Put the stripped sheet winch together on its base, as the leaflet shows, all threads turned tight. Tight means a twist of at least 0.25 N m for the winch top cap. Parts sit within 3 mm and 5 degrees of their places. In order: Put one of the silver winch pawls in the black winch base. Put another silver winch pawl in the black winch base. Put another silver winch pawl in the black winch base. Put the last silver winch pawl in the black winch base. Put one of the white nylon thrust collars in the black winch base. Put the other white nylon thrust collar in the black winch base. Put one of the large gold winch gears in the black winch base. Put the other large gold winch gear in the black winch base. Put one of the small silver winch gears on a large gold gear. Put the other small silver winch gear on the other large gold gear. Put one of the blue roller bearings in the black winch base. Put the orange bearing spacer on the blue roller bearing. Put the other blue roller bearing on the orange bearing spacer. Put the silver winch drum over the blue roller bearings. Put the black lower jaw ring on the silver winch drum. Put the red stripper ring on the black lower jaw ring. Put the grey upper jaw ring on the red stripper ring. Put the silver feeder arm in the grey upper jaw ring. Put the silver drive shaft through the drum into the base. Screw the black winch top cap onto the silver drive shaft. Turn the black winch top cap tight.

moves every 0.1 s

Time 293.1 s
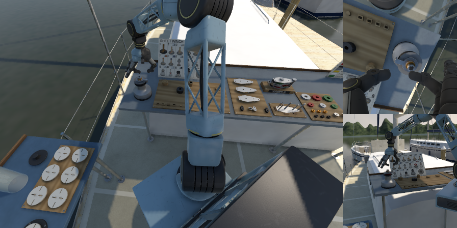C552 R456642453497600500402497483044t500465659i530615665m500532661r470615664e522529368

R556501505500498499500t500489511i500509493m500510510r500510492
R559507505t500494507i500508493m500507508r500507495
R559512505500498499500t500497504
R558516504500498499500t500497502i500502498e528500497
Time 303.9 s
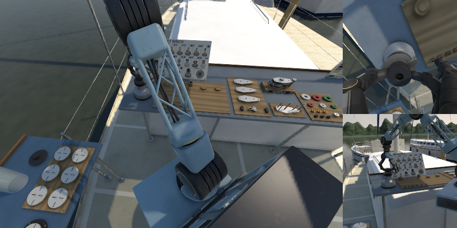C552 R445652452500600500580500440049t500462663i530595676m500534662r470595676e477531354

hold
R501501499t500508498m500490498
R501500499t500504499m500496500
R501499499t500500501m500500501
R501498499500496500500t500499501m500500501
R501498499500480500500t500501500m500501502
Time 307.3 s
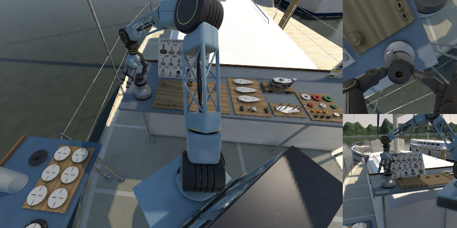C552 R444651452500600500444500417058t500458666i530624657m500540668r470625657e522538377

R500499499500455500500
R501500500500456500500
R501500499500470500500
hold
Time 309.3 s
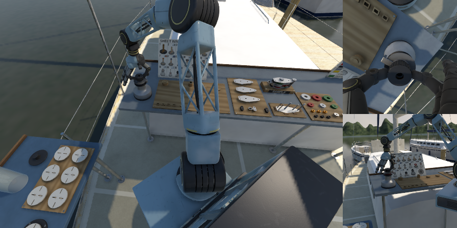C552 R444653452500600501405500468049t500463662i530608669m500535663r470608670e516536375

R500501500500546500500t500510497i500492505r500494504
R500500500500546501500i500492505r500493504
R500500500500546501500i500492504m500484493r500495503
R501500500500546501500e488496492
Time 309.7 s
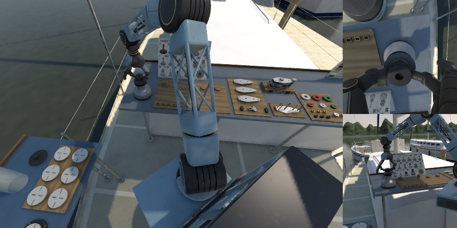C552 R444653452500600500407500536049t500462662i530599675m500534663r470601674e509533371

R501500500500546501500
R501500500500546501500i500497501r500499500
R500500500500546500500
R500500500500547500500
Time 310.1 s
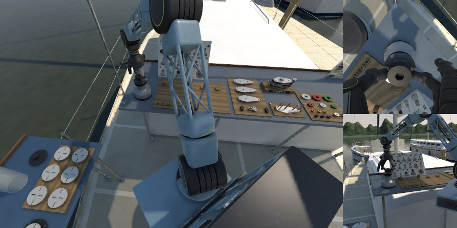C552 R445653452500600500445500583049t500462662i530595676m500535662r470600674e503531367

R501500500501547500500r500497501
R501500499501546500500
R501500500501546500500r500496502e488497493
R501500500501546500500
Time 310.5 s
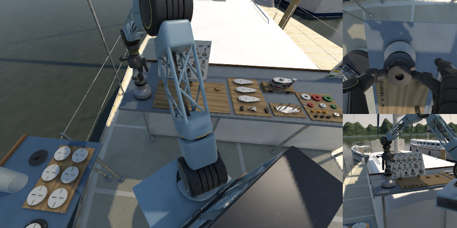C552 R445653452501600500512500599049t500462662i530595676m500535662r470597675e496530364

R501500500501546500500
R501500500501546500500
R501500500501547500500
R501500500500547500500
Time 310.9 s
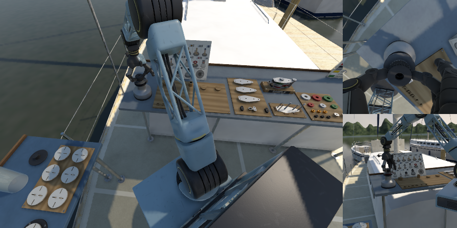C552 R445653452500600500579500561049t500462662i530595676m500535662r470595676e490529360

R501500500500546500500
R501501500501546500500
R501500500501546499500
R501500500500546499500e486502494
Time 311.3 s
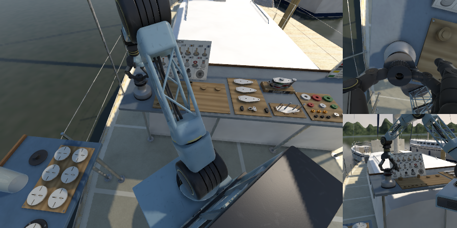C552 R445653452500600500600500495049t500462662i530595676m500534662r470595676e483530357

R501501500500546499500
R501501500500547499500
R501501500500546499500
R502500500500530500500
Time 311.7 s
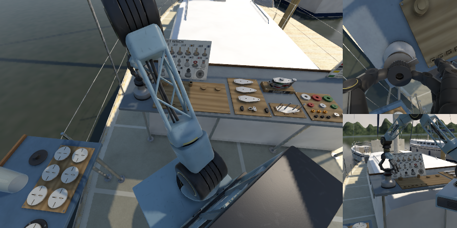C552 R444653452500600500575500434049t500462662i530595676m500534662r470595676e476531354

R502500500500512500500
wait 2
Rt500509497m500487495
R502499500t500504499m500494498
R502498500t500500501m500500501
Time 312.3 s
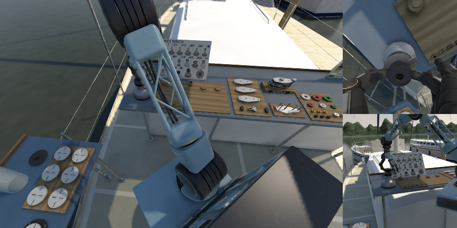C552 R444653452500600500572500430049t500462662i530595676m500535662r470595676e475531353

R502497500499496499500t500499501m500500501
R502496500499480499500t500499502m500500502
R502497500500462500500t500499502m500501502
R500498499500454500500t500498504m500502504
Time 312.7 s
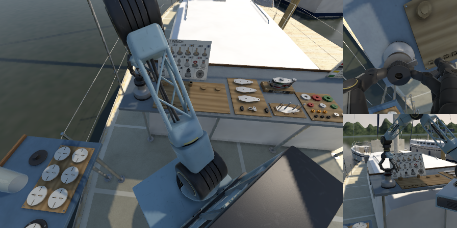C552 R445652452501600500584499446053t500459664i530595676m500536664r470595676e478530354

R500499499500453500500t500500503m500502504
R500500499499453500500t500501501
R501499500499453500500i500505497r500505497e519498509
R500500500500453500500i500515492m500501500r500515491
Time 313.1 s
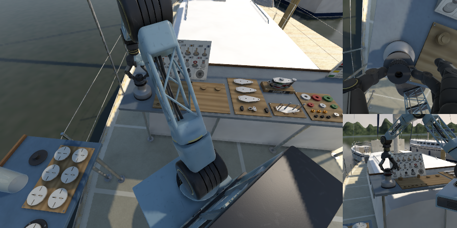C552 R445652452501600500597499523057t500458668i530596676m500538668r470596676e485529357

R500500501500454500500t500500499
R500500500500454500500i500510495r500510495
R500500500500454500500i500508495r500508495
R500500500500454500500
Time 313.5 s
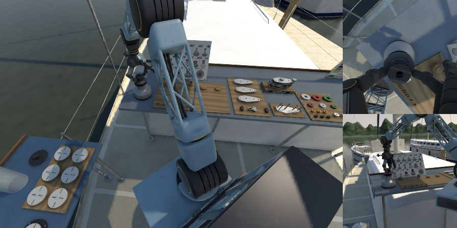C552 R445652452501600501559499580058t500458667i530611667m500539668r470612667e491529360

R499499501500454500500i500508494m500501500r500508494
R500500501499454500500t500500499i500509493r500509493
R500500500499454500500i500508494r500508494
R500500500500454500500i500506495r500505496e518502509
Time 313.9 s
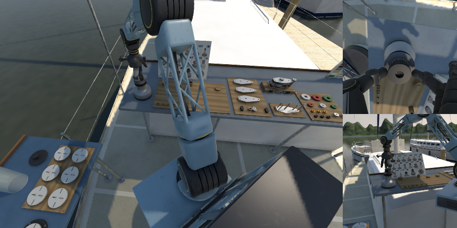C552 R445652452501600500493500600058t500458667i530621660m500540668r470622660e497529363

R499499500500453500500r500503498
R500499500500454500500r500501499
R499500500500454500500i500503497
R499500500500454500500
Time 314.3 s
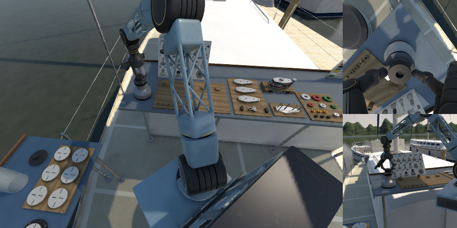C552 R445652452500600501430499572058t500458666i530622660m500540668r470624657e505531367

R500500500500454500500
R500500500500454500500
R500500500500454500500
R499500500500454499500e518508511
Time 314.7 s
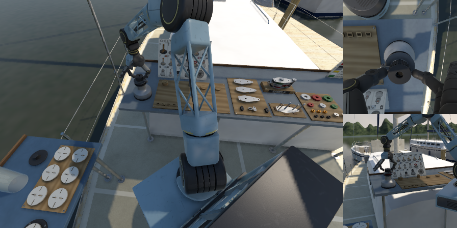C552 R445652452499600501400499509058t500458666i530622659m500540668r470624657e511532371

R499500500500454499500
R500500499500454500500
R500499499500454500500
R500500499500454500500
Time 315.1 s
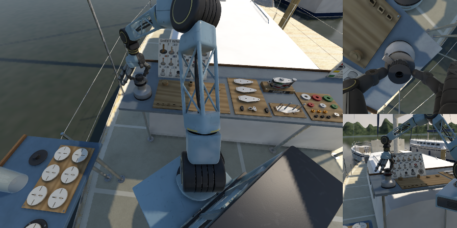C552 R444651452500600501413500450058t500458666i530622659m500540668r470624657e518536375

R500501500499454500500
R500500500500454500500
R500499500500454500500
R500499499500455499500
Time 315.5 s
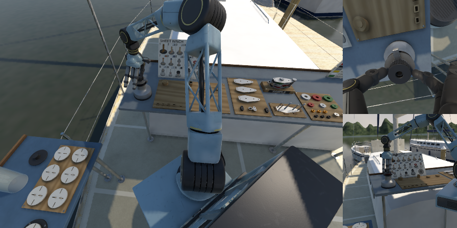C552 R444652452499600500466500406058t500458666i530622659m500540668r470624657e525540380

R500500500500469500500e511509508
R500500500500488500500
R500500500
hold
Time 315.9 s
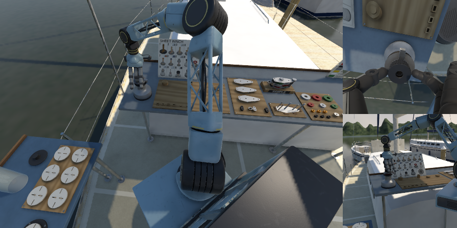C552 R444651452500600500503500400058t500458666i530622659m500540668r470624657e527542382

hold
hold
R500501499t500503496i500503498m500498496
R500503500t500505492m500495492
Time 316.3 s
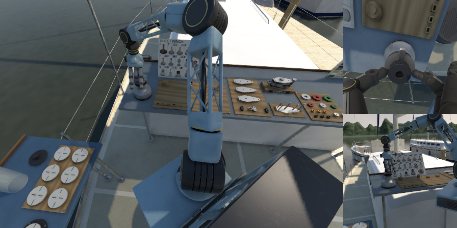C552 R444652452500600500502500400057t500459665i530623659m500539667r470624657e528542382

R500504500
R500504500500503500500t500500501m500496496
R500502499500520500500t500500505i500500501m500497501r500499501
R500500499500537500500t500504504i500494505m500491500r500496503
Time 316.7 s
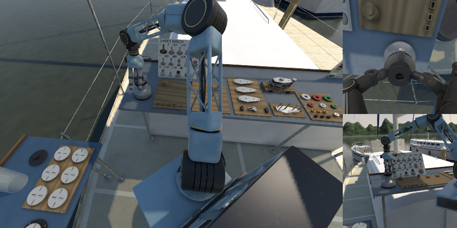C552 R444653452500600499490499401051t500460662i530625657m500535661r470624657e526542381

R499500500500545500500t500510500i500493506m500485497r500493506
R500501501500546500500t500511498i500490508m500485496r500493506e486491491
R500501501500546500500t500512495i500494504m500485492r500492506
R500501501500547500500t500512494i500496503r500492506
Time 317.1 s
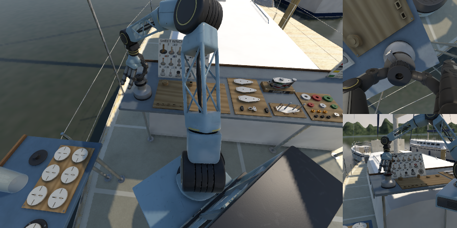C552 R444653452500600500429500430048t500462664i530610669m500534662r470616664e519537377

R500501501500547500500i500499501r500492506
R500500501500546501500t500510495i500501499m500484494r500492505
R500499500500546501500
R500499500500546500500e486494492
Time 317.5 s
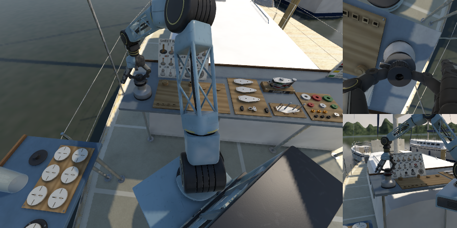C552 R444654452499600500401499484048t500462662i530608670m500534660r470607671e512534373

R500499501500546500500i500496502m500485495r500495503
R501499501500547500500i500495503r500494503
R501499500500547500500i500494503
R501499500500546500500i500495503r500496502
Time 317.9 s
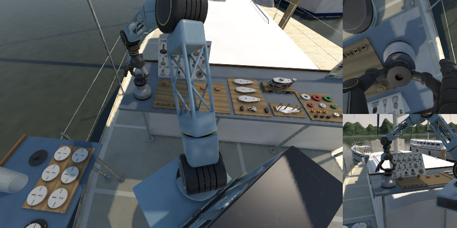C552 R445654452500600501420499560048t500462662i530604672m500534660r470600674e506532369

R501499500500546500500i500496502r500496502
R501499500500546500500t500511496i500496502
R502499500500546500500
R502499500500546500500e487498493
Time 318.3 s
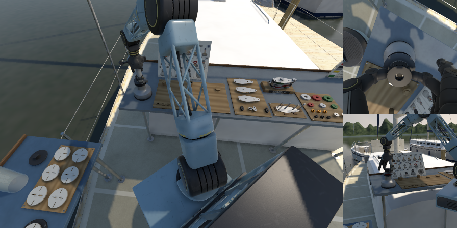C552 R445654452500600501477499597048t500462662i530599675m500534660r470596676e499530365

R501499499500546500500i500498501m500486496r500499500
R502499499500547500500
R501499499500547500500
R501499499500546500500
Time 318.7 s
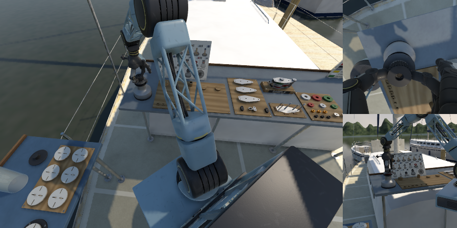C552 R445654452501600501546499589048t500462662i530597676m500534661r470595676e492530361

R502500499500546500500
R501500499500546500500
R501500499500546501500e489501495
R501500499500546501500
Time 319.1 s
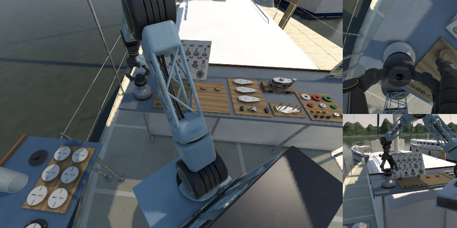C552 R445654452501600500592499538048t500462662i530597676m500534661r470595676e486530358

R501500499500547500500
R501500499500547500500
R501500499500546500500
R501500499500546501500
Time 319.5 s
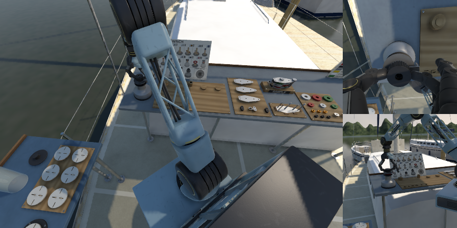C552 R445654452501600500595499469048t500461662i530597676m500533661r470595676e479531355

R500500499500545501500
R501500499500530500500
R501500500500512500500
hold
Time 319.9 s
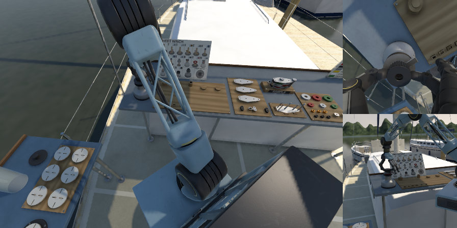C552 R445654452500600500572499431048t500461662i530597676m500533661r470595676e474532353

hold
R501499499t500508497i500499500m500492499
R501498499t500501500i500499500m500498500
R501497500t500500501i500501500m500501500
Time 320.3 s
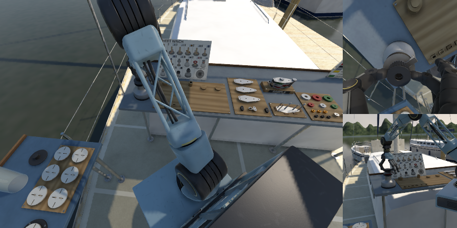C552 R445653452500600499572499430050t500460663i530596676m500534661r470595676e474531353

R501496500500496500500t500500502i500501500
R500496500500480500500t500500502
R500497500500463500500t500499502m500501500e516495506
R501498500500455500500t500495506m500504504
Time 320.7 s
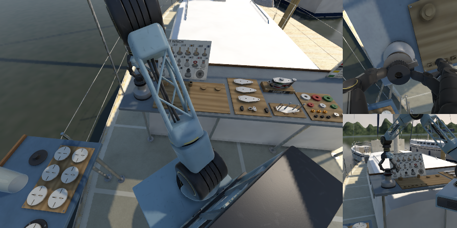C552 R445652452501600500592499461054t500458666i530597676m500535661r470595676e478531354

R501499500500454500500i500512493m500507509r500513493
R500500500500454500500t500499502i500516491m500505507r500517491
R500499500500454500500i500516490m500501503r500516490
R500499500500454500500t500502497i500512491r500516489
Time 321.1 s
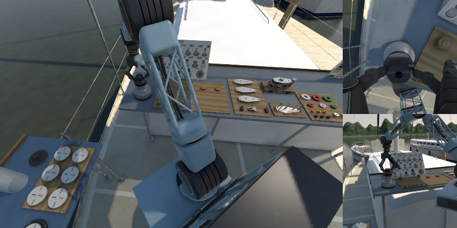C552 R445652452501600500595499530063t500455670i530614666m500541669r470612667e484529357

R500500500499454500500t500503496i500506495r500513490
R500500500499454500500i500507494r500509493
R500500501500454500500r500503497
R500500500500454500500i500505496r500503497
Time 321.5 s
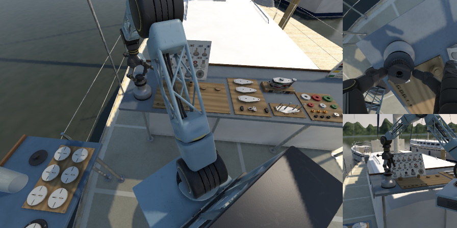C552 R445652452501600501553499585059t500458666i530616664m500541669r470622659e490529360

R500500500500454500500i500505496e518501509
R500500501500455500500i500505496r500504496
R500499501500455500500i500505496
R499500500499454500500i500505495
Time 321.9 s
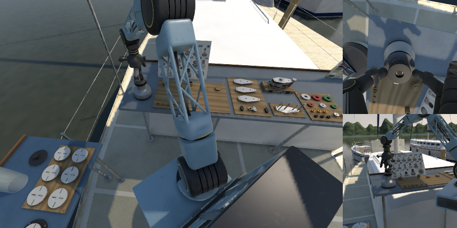C552 R445652452501600501496499600059t500458666i530621661m500541669r470622660e497529363

R499500500499454500500
R500500500500454500500i500504496
R500499500500454500500
R500500500500455500500
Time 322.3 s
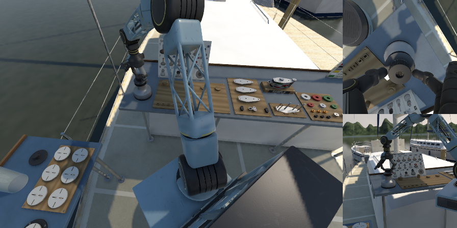C552 R445652452500600501432499573059t500458666i530621660m500541669r470622660e504530367

R500500500500455500500
R500500499500454500500e518506511
R499500500500454500500i500505496
R500500501500455500500
